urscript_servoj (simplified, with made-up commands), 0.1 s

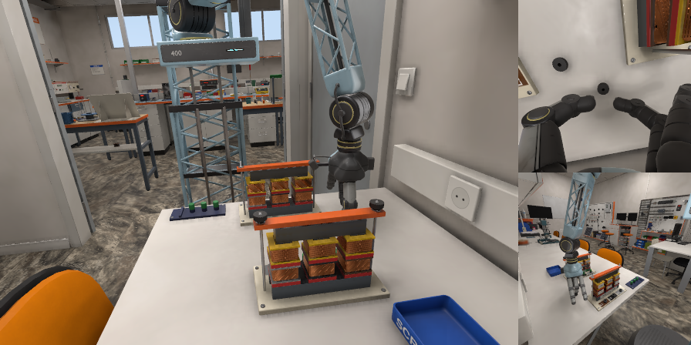R joints -36 73 3 91 -2 18 -128, 562 418 58, -6 1 -100, -97 23 6, 27, tips 0 -26 158, 30 123 159, 0 24 160, -30 125 157. Torso joints 760. Camera 1231 133 430, -94 7 -34, 9 99 -6
servoj([-0.6295, 1.2758, 0.0583, 1.5797, -0.0336, 0.3223, -2.2278])
rq_move(210)
set_thumb([0.000, -0.026, 0.158])
set_index([0.030, 0.123, 0.159])
set_middle([0.000, 0.024, 0.160])
set_ring([-0.030, 0.125, 0.157])
set_torso([0.760])

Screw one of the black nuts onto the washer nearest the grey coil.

servoj([-0.6292, 1.2754, 0.0586, 1.5853, -0.0307, 0.3110, -2.2240])
set_index([0.030, 0.125, 0.157])
